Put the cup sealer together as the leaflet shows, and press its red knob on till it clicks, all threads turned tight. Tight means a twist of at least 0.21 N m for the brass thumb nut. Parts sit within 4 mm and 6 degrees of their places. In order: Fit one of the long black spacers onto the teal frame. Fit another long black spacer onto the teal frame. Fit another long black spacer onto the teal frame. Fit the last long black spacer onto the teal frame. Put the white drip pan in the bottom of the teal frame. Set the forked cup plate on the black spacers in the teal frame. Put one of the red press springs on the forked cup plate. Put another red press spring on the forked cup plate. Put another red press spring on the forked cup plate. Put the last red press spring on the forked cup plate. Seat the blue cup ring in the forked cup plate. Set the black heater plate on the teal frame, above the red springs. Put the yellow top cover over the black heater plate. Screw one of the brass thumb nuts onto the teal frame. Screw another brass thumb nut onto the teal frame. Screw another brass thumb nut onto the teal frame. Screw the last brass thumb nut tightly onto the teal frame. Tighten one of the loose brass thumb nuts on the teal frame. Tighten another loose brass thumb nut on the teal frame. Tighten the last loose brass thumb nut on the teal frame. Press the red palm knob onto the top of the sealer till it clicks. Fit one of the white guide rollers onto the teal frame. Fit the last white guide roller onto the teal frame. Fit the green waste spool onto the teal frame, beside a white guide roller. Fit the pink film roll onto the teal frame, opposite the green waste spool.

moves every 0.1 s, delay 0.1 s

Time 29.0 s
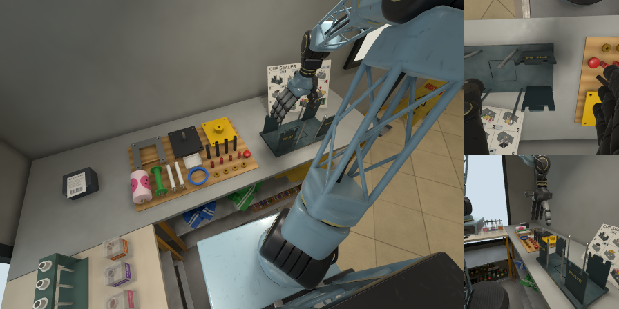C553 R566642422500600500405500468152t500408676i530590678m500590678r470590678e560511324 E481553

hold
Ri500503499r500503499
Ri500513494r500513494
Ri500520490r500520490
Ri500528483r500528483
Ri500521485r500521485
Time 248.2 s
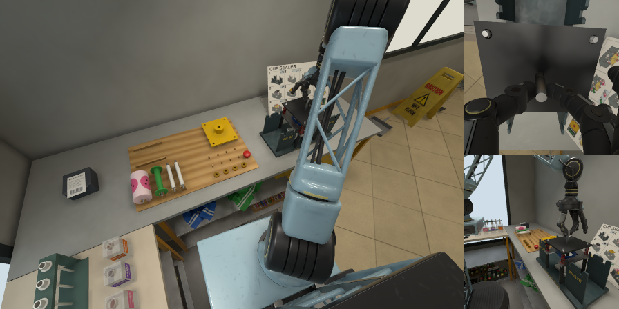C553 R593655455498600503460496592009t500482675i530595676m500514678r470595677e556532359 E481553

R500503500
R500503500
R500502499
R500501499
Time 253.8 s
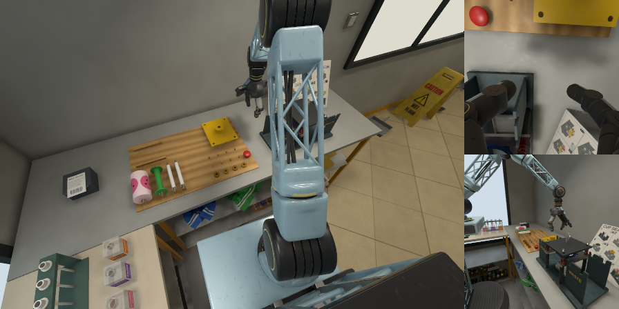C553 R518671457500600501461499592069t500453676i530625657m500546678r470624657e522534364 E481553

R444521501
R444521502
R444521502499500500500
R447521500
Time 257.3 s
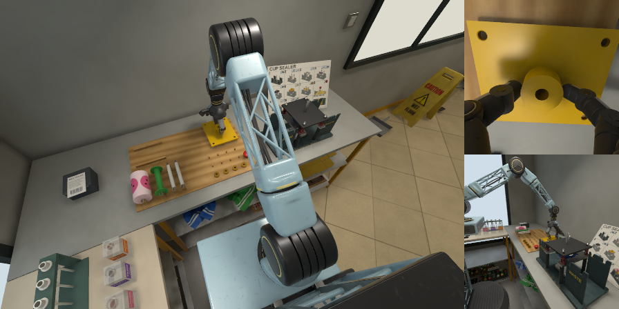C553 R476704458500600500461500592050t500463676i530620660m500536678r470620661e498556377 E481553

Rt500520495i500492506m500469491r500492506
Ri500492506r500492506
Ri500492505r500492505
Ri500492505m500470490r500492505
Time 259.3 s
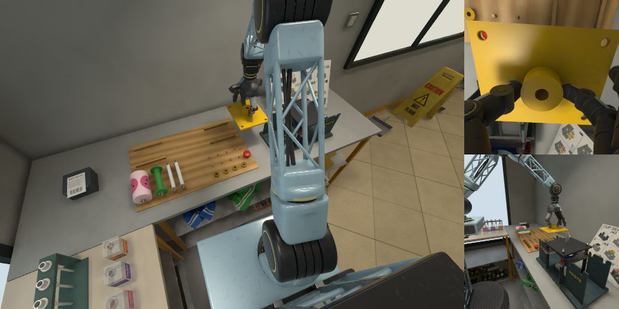C553 R521660450500600501461499592049t500463676i530596676m500536678r470600675e524526355 E481553

R551471491
R551471491
R551471491
R550471492
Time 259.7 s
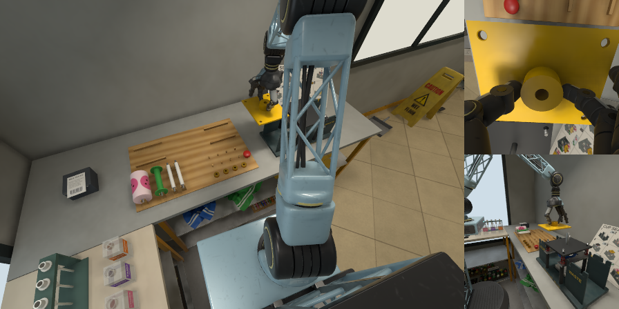C553 R542649447499600500460499592049t500463676i530596676m500536678r470600675e533521348 E481553

R549472492
R544475493
R537480494
R528490496500499499500
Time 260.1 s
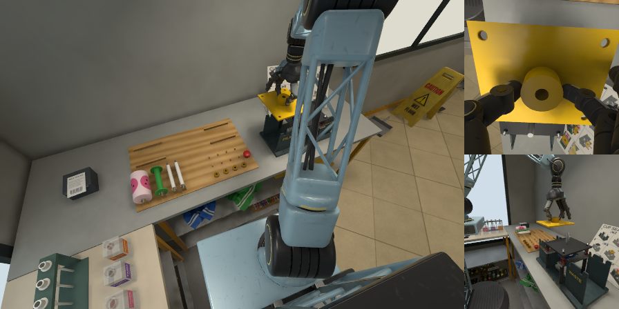C553 R561639444499600500460499592049t500463676i530596676m500536678r470600675e539518343 E481553

R519503497
R511511498
R504512499
R500508499
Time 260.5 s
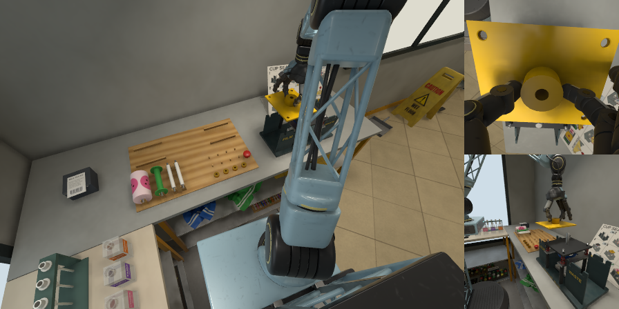C553 R566642443500600500459500591049t500463676i530596676m500536678r470600675e541519344 E481553

hold
hold
hold
R505499502
R512499505
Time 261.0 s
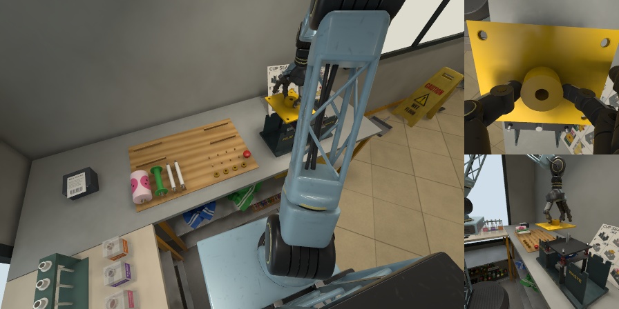C553 R566643443500600500459500591049t500463676i530596676m500536678r470600675e542519345 E481553

R522499510
R530500514
R535500516
R536500516
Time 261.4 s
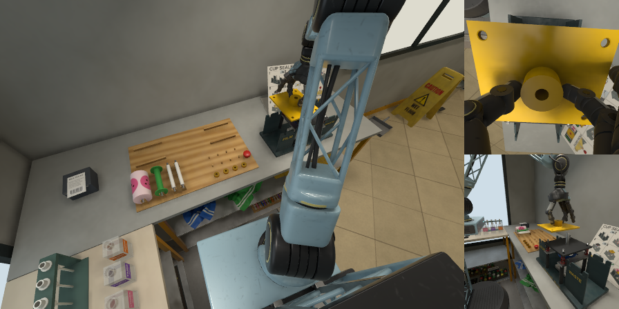C553 R576644447500600500459500591049t500463676i530596676m500536678r470600675e547523350 E481553

R533499514
R528499512
R523499510
R518499508
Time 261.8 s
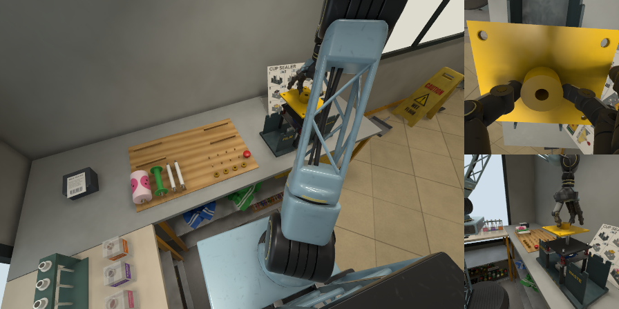C553 R589644453500600500459500591049t500463676i530596676m500536678r470600675e552528355 E481553

R512499506
R507498503
R503499501
hold
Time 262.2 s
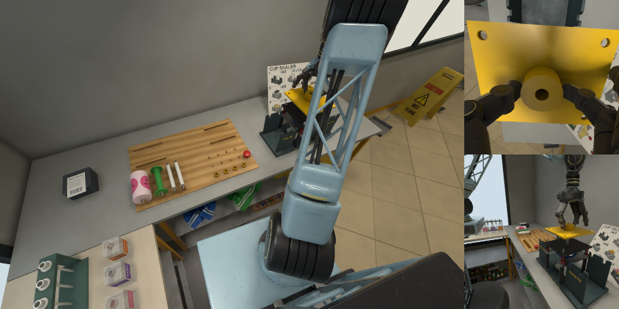C553 R594644455500600500459500591049t500463676i530596676m500536678r470600675e554529357 E481553

hold
hold
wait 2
R500500500
R500501499
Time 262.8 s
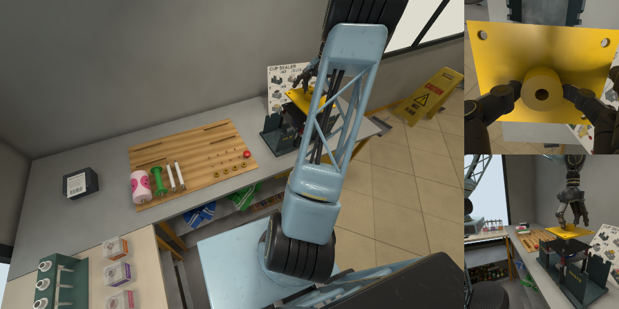C553 R594644455500600500459500591049t500463676i530596676m500536678r470600675e554529357 E481553

R500502499
R500502500
R500502500
R500502500
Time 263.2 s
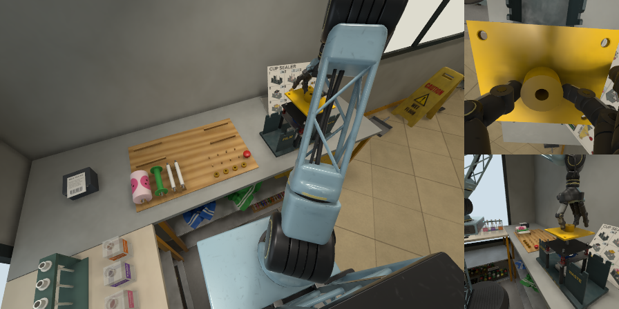C553 R594645455500600500459500591049t500463676i530596676m500536678r470600675e554530357 E481553

R499501499
R499501499
R500501500
R500502500
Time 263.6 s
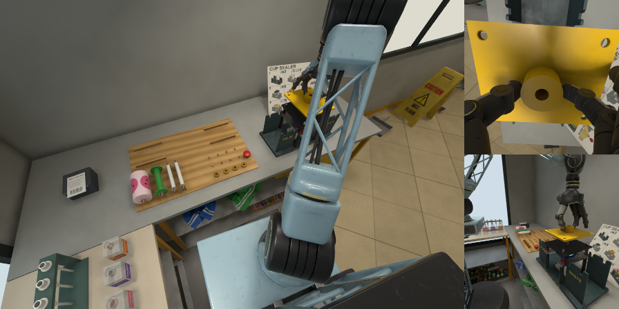C553 R594647455500600500459500591049t500463676i530596676m500536678r470600675e554530358 E481553

R500504500
R500505499
R500505500
R500504500
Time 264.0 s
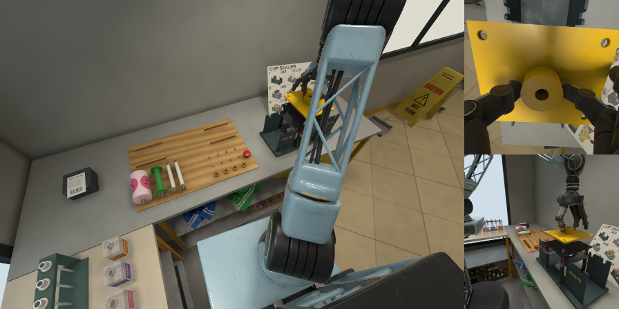C553 R594649455500600500459500591049t500463676i530596676m500536678r470600675e554531358 E481553

R499504500
R499504499
R500504499
R500504500
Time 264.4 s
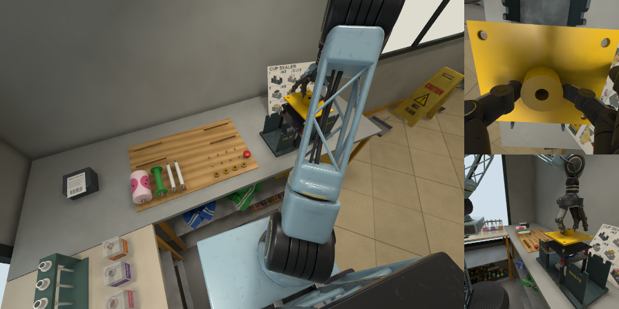C553 R593651455500600500459500591049t500463676i530596676m500536678r470600675e555531359 E481553

R500505500
R500505500
R500505499
R500504499
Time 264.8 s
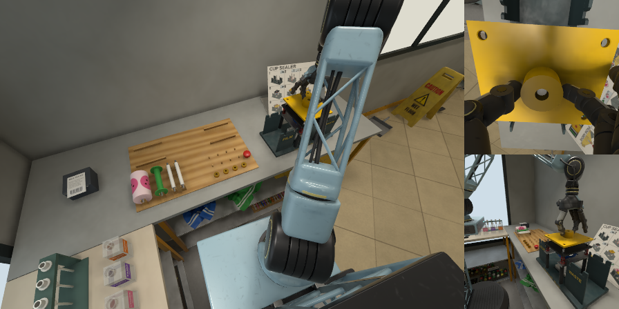C553 R594654455500600500459500591049t500463676i530596676m500536678r470600675e555532360 E481553

R500504500
R500503500
R500503500
R500502500
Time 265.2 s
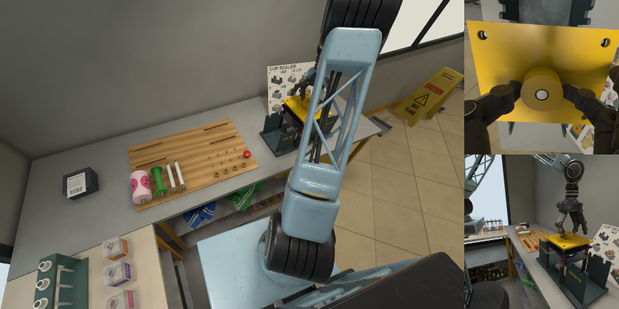C553 R594656455500600500459500591049t500463676i530596676m500536678r470600675e555533361 E481553

R500501500
R500501500
R499502499
R499502499
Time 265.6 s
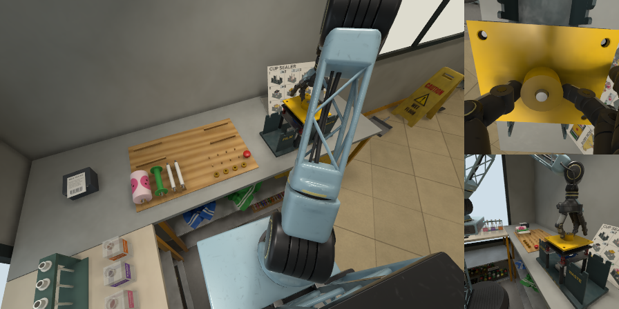C553 R594657455500600500459500591049t500463676i530596676m500536678r470600675e555534361 E481553

R500502499
R500502500
R500503500
R499504500
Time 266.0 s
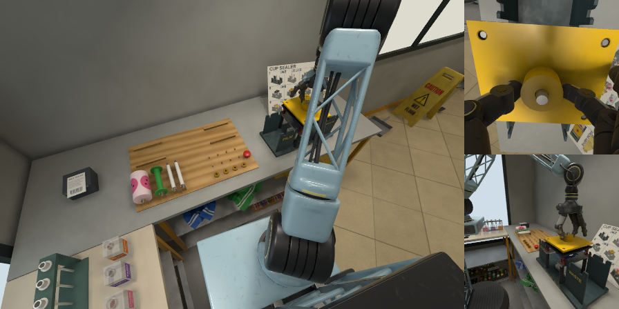C553 R594659455500600500459500591049t500463676i530596676m500536678r470600675e555534362 E481553

R500505499
R500505499
R500504500
R500504500
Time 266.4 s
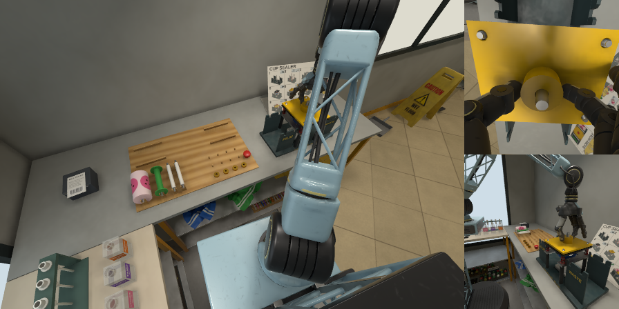C553 R594662455500600500459500591049t500463676i530596676m500536678r470600675e556535363 E481553

R500503500
R500498500
hold
hold
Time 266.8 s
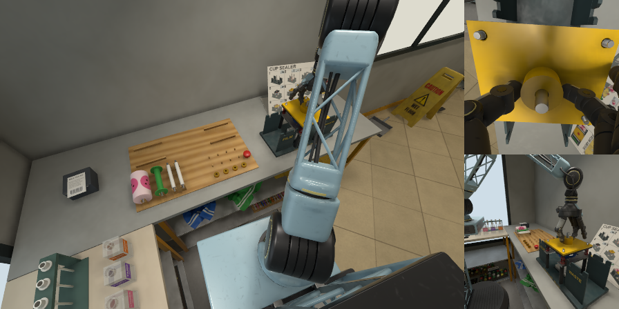C553 R594662455500600500459500591049t500463676i530596676m500536678r470600675e556535363 E481553

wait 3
R500500499t500518496i500499501m500472492
Rt500508498i500499500m500487497
Rt500499500i500500499m500500501
Ri500501500m500501500
Rt500499500i500501500
Rm500500499
Rt500498500m500501500
Rt500494500i500505497m500505500r500505497
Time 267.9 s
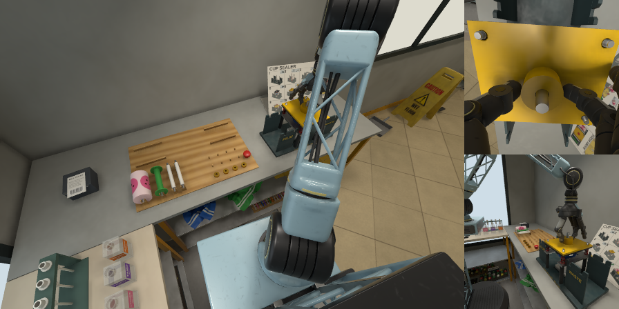C553 R594662455500600500459500591055t500461676i530596676m500539678r470600675e556535363 E481553

Rt500490500i500516491m500509500r500514491
Rt500493500i500517490m500507500r500519487
Ri500516490m500503500
Ri500513490r500512491
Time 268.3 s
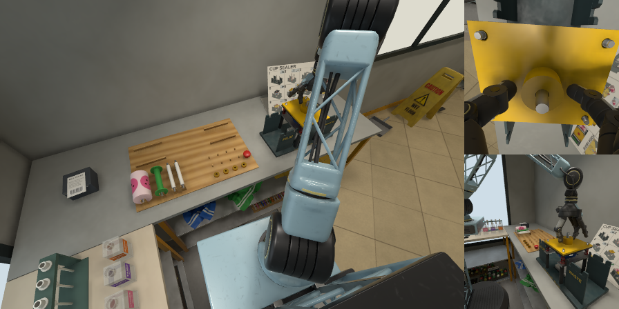C553 R594662455500600500459500591069t500453676i530613666m500546678r470617664e556535363 E481553

Ri500511492r500507494
Rr500505496
Ri500504497
Rr500504497
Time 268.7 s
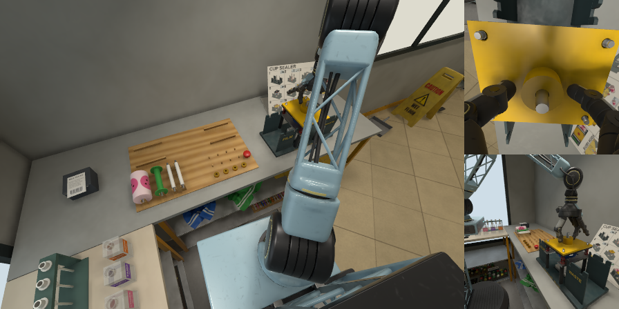C553 R594662455500600500459500591070t500453676i530624658m500546678r470623659e556535363 E481553

R500499500r500502498
R500496500
R500493500
R500488500
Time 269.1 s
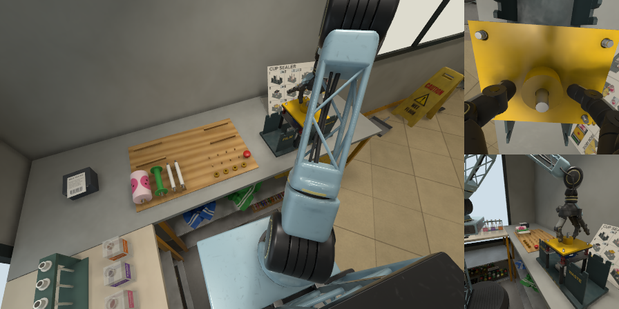C553 R594661455500600500459500591070t500453676i530625657m500546678r470625657e556535362 E481553

R500484500
R500484500
R500489500
R500495500
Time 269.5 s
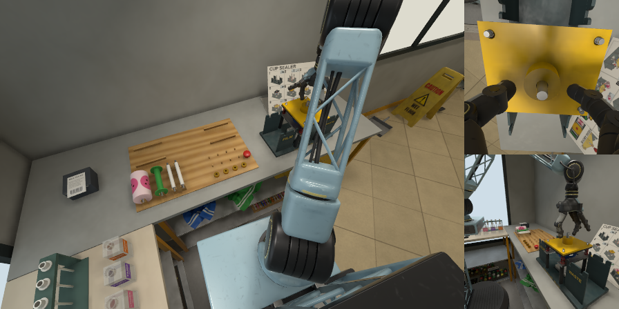C553 R594655455500600500459500591070t500453676i530625657m500546678r470625657e555533361 E481553

R500498500
hold
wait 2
Rt500496502i500497502m500504501r500498502
Rt500483504i500488509m500516503r500489509
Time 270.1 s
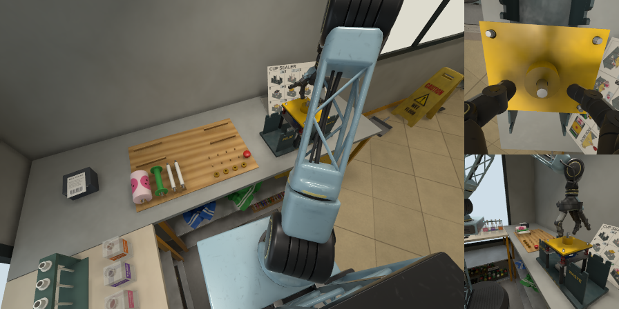C553 R594655455500600500459500591070t500453676i530624657m500546678r470625657e555532360 E481553

Rt500471504i500478515m500526503r500476516
Rt500463499i500472516m500536499r500471517
Rt500473498i500477512m500525498r500477512
Rm500518496
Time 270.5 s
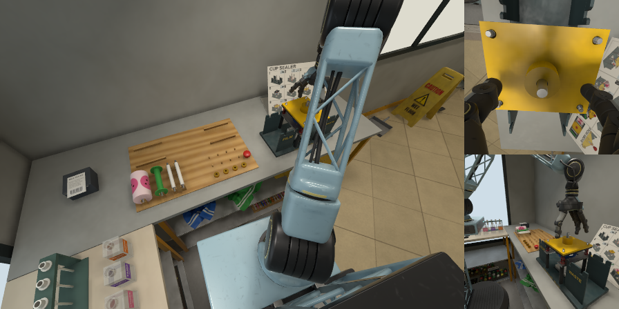C553 R594655455500600500459500591134t500421679i530599674m500578681r470599674e555532360 E481553

Rt500490497m500508498
Rt500494498
hold
R500495500
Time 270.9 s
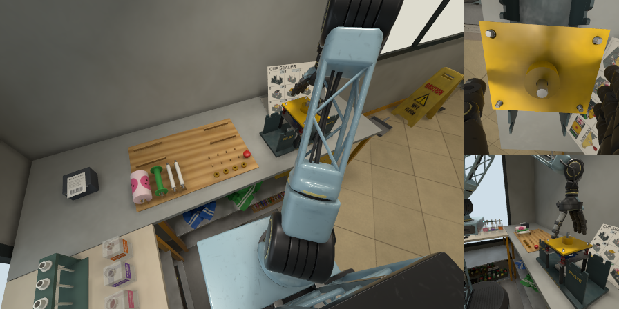C553 R594655455500600500459500591152t500408676i530591678m500590678r470591678e555532360 E481553

R499489500t500501500i500498500m500499500r500499500
R496484497500497501500t500504500i500495500m500496500r500495500
R492484494500492501500t500507500i500492500m500492500r500492500
R486491490500483500500t500509500i500491500m500490500r500490500
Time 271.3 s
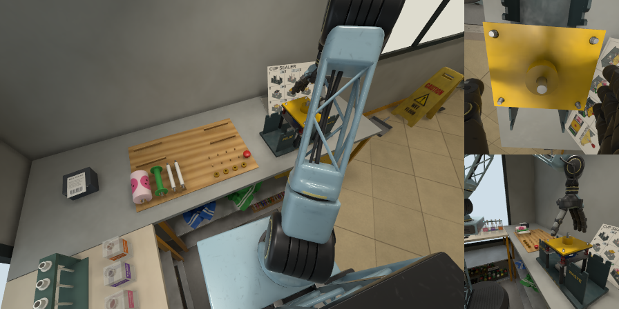C553 R593650454500600500457500590152t500410676i530586678m500587678r470587678e555530357 E481553

R478501485500476500500t500510500i500490500m500490500r500490500
R473509481500470500500t500509499i500490500m500490500r500490500
R471510479500468500500t500508499i500489500m500490500r500490500
R471510478500467500500t500507499i500489500m500490500r500490500
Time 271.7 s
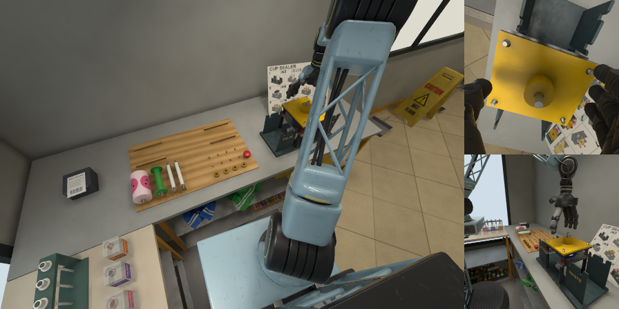C553 R584651448500600501428499569128t500422676i530574678m500574678r470574678e554525351 E481553

R470510479500466500500t500507500i500489500m500489500r500489500
R469511479499466500500t500507500i500489500m500489500r500489500
R469510478499466500500t500508500i500489500m500489500r500489500
R470510478500467501500t500509500i500489500m500489500r500489500
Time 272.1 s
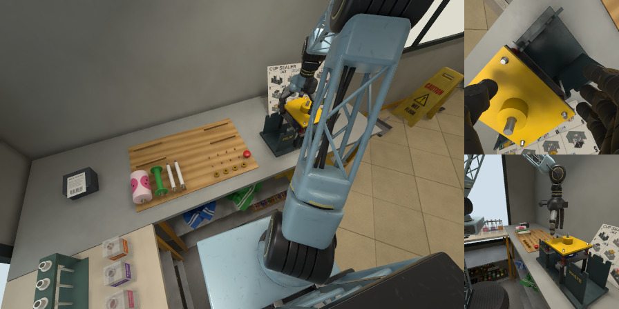C553 R571656440500600500404500527108t500429676i530560678m500561678r470561678e553521345 E481553

R471510479500467501500t500510500i500489500m500489500r500488500
R470511479499467501500t500510500i500488500m500488500r500488500
R469511479499466500500t500510500i500488500m500488500r500488500
R470510479500466500500t500510500i500488500m500488500r500489500
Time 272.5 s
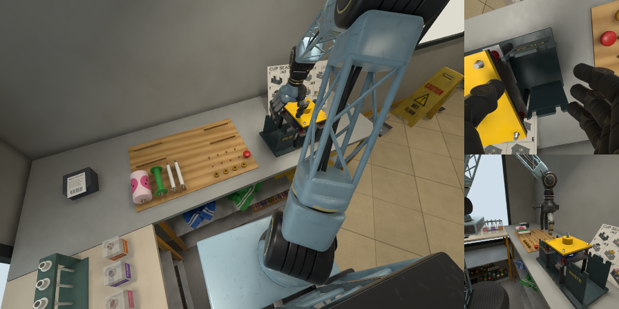C553 R559660431500600500402500479084t500440676i530546678m500547678r470547678e553518341 E481553

R470509478500467501500t500510500i500489500m500489500r500489500
R469510479500467501500t500510500i500495500m500495500r500495500
R470511479500466500500t500511500i500495500m500494500r500495500
R470511479500466500500t500511500i500496500m500495500r500495500
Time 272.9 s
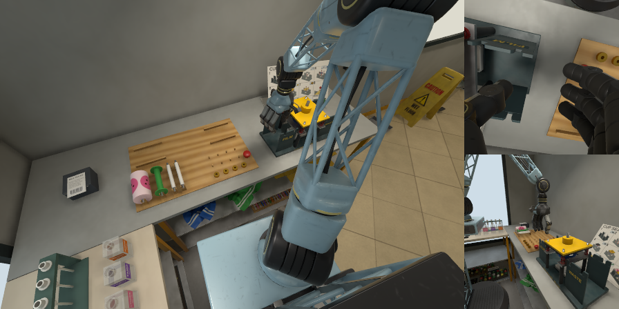C553 R546664422500600500423500436062t500451676i530535678m500536678r470536678e552516338 E481553

R470510479500467501500t500512500
R470510479500467501500t500501500i500499500r500499500
R470511478500467501500t500506498i500496499m500496499r500496499
R469511479499466500500t500503500i500499500m500500499r500499500
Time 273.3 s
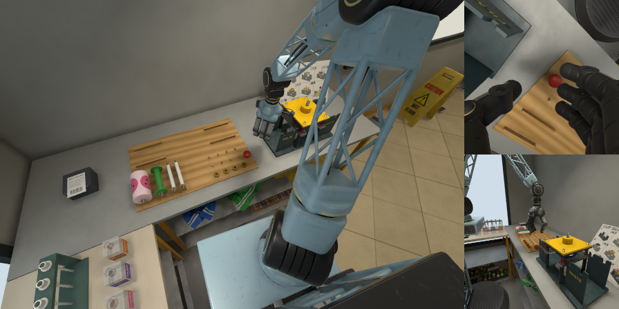C553 R534669413500600501462501407048t500460676i530532678m500531678r470532678e552515336 E481553

R470511479499466500500t500505500m500501500
R470513479500467501500t500501500m500501500
R471516479500468501500t500508498i500496499m500496499r500496499e505505508
R474524481500471501500t500502500i500501500m500501500r500501500e514513519
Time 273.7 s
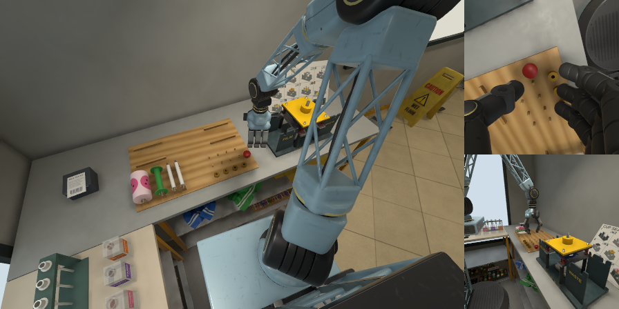C553 R521674405500600500510500400043t500464676i530531678m500531678r470531678e552516338 E481553

R477534484500475500500e513520529
R483543489500482501500m500502501e504524536
R489548493500489501500r500501500
R495544496500495500500
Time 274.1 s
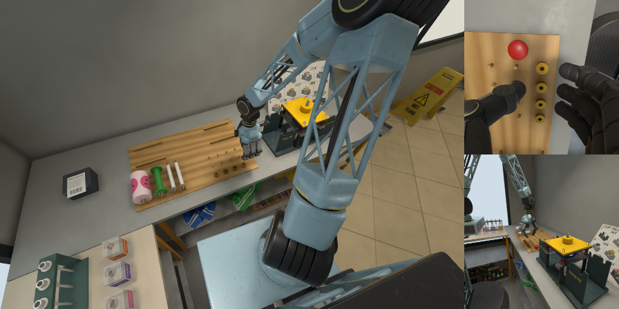C553 R513689399500600500541500409042t500466676i530531678m500532678r470532678e554525352 E481553

R499537498500498500500
R500525499
R500516499
R500508499
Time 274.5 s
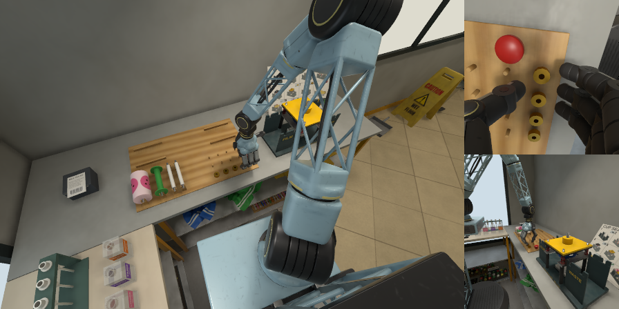C553 R512703398499600500544500410042t500466676i530531678m500531678r470532678e550532361 E481553

hold
hold
hold
R499507501
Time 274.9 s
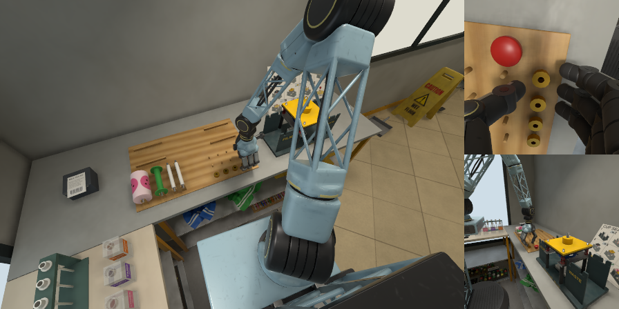C553 R512704398500600500544500410042t500466676i530531678m500531678r470532678e550532361 E481553

R499515502
R499517501
R500514500
R500507500
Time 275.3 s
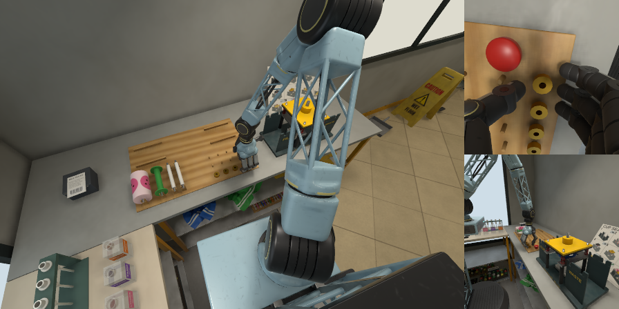C553 R512710398499600500544500410042t500466676i530531678m500531678r470532678e547536366 E481553

hold
hold
hold
R500501500
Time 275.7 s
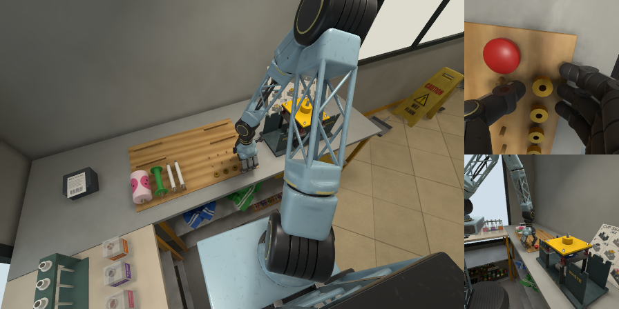C553 R512711399500600500544500410042t500466676i530531678m500531678r470532678e547537366 E481553

R500503500
R500504500
R500504500
R500503500
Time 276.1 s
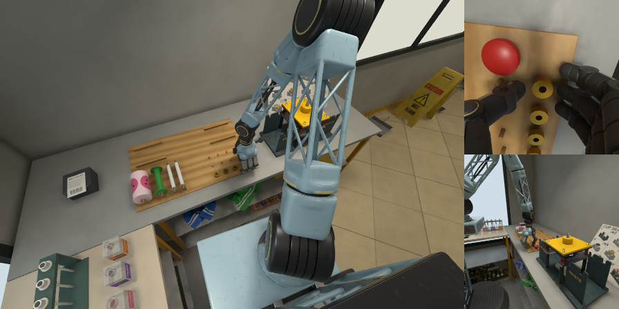C553 R512712399500600500544500410042t500466676i530531678m500531678r470532678e546537367 E481553

R500503499
R500503500
R500500500
hold
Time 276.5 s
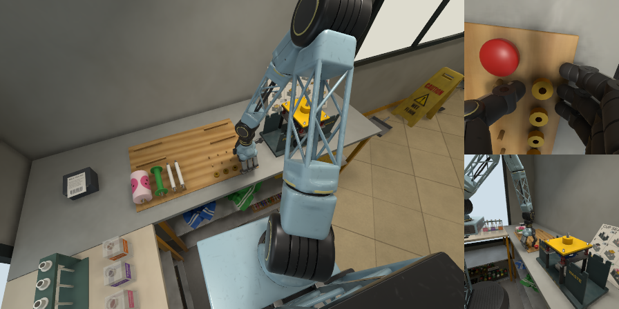C553 R512713399500600500544500410042t500466676i530531678m500531678r470532678e545538368 E481553

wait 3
Rm500501500
Rt500502500i500498500m500498500r500498500
Rt500505500i500495500m500494500r500495500
Rt500508500i500492500m500491500r500492500
Rt500511500i500490500m500494500r500490500
Rt500505500i500496500m500495500r500495500
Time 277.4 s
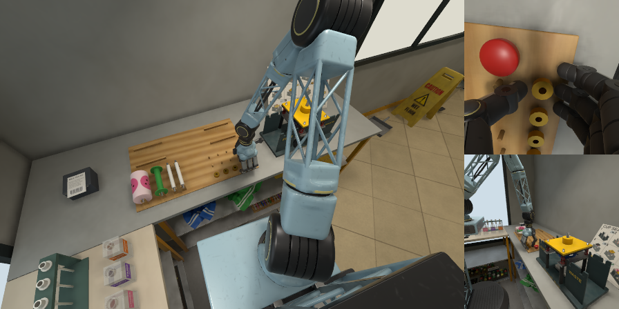C553 R512713399500600500544500410031t500471676i530526678m500525678r470526678e546538368 E481553

Rt500501500i500495500m500499500r500495500
Rt500502499i500500499m500497499r500500499
Rt500507497i500498499m500495498r500498499
Rt500511496i500497499m500493498r500497499
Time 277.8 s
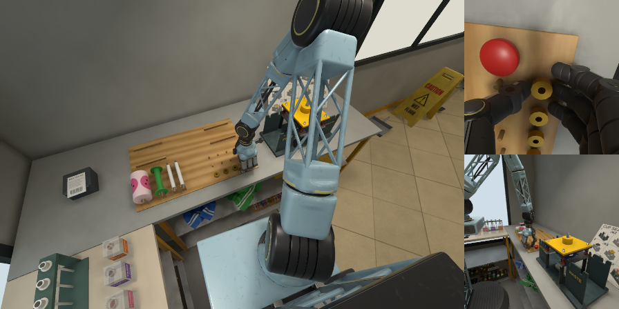C553 R512713399500600500544500410026t500475675i530521677m500524678r470521677e546538368 E481553

Rr500497499
Ri500497499m500492498r500497499
Rm500491498
Rt500508498
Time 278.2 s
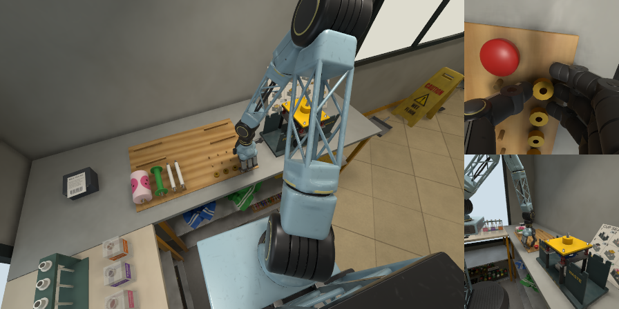C553 R512713399500600500544500410024t500477675i530518676m500525678r470517676e546538368 E481553

Ri500499500m500490497
hold
R500499500
R500494500
R500485500
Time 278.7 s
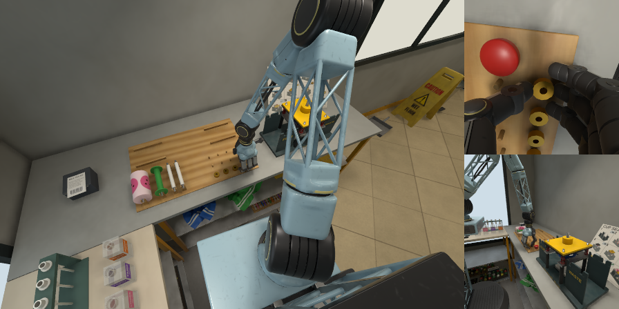C553 R512712399500600500544500410024t500478675i530517676m500525678r470517676e546537367 E481553

R501470500
R503459503
R509453509500502500500i500499500m500488497r500499500
R517455517500505500500
